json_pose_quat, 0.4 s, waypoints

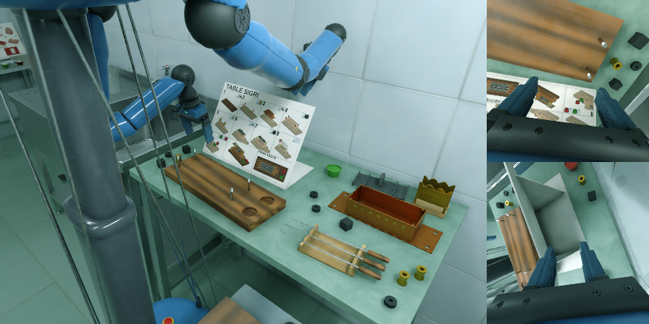R 666 -38 280, -18 40 -90, 94 -19 -28, 40. L 340 156 164, 22 0 -98, 0 100 0, 94. Base. Camera -384 -681 704, 65 56 -51, 66 -75 0
{"right": {"position": [0.666, -0.038, 0.280], "rotation": [0.221, -0.771, -0.595, -0.051], "gripper": 0.040}, "left": {"position": [0.340, 0.156, 0.164], "rotation": [0.108, 0.000, 0.994, 0.002], "gripper": 0.094}, "base": [0.000, 0.000, 0.000]}

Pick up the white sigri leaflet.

{"right": {"position": [0.618, 0.043, 0.302], "rotation": [0.406, -0.714, -0.565, -0.083]}, "left": {"position": [0.339, 0.156, 0.164]}}
